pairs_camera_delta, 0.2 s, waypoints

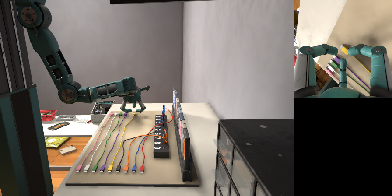R -70 66 1234, 4 73 68, -1 68 -73, 28, tips 0 -23 138, 19 11 136, -19 11 137. Base. Camera 436, -3 -96 -27

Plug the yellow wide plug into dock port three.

position x=+0 y=+12 z=+4 rotation rx=+0.1 ry=+1.7 rz=+0.5 grip=-1 thumb thumb_x=+0 thumb_y=+0 thumb_z=-1 index index_x=+0 index_y=+0 index_z=+0 middle middle_x=+0 middle_y=+0 middle_z=+0 | base forward=+0 left=+0 turn_left=+0.0
